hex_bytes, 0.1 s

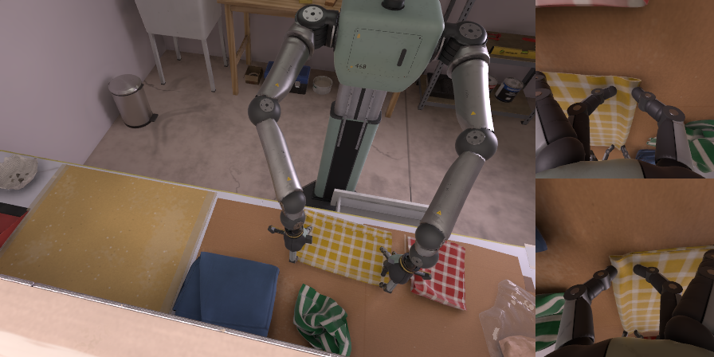R 111 1106 515, 13 99 -3, 31 -1 95, 23, tips 0 -20 145, 23 103 129, 0 20 146, -23 103 129. L 400 1106 418, -20 98 7, -31 0 -95, 21, tips 0 19 145, 23 -103 129, 0 -19 146, -23 -102 129. Base. Camera 1979, 0 79 61, 100 -1 0

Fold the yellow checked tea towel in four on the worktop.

800800800800800800D49800812800800800800800800800800800800803804804800800800F82800800800800800800800800800800800800800800800
